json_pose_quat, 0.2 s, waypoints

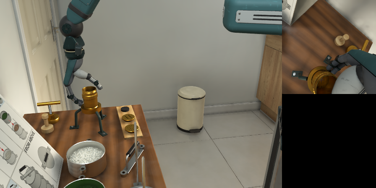R 581 144 981, -55 -26 -80, 72 34 -60, 77, tips 15 1 124, 24 93 126, 7 93 125. Base. Camera 61 868 1371, 37 -83 -41, -92 -39 -3
{"arm": {"position": [0.581, 0.144, 0.981], "rotation": [0.171, -0.508, -0.800, 0.269], "gripper": 0.077, "thumb": [0.015, 0.001, 0.124], "index": [0.024, 0.093, 0.126], "middle": [0.007, 0.093, 0.125]}, "base": [0.000, 0.000, 0.000]}

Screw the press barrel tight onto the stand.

{"arm": {"position": [0.579, 0.145, 0.981], "rotation": [0.026, -0.077, -0.945, 0.317], "thumb": [0.015, 0.002, 0.124], "index": [0.024, 0.094, 0.125]}, "base": [0.001, 0.000, 0.000]}
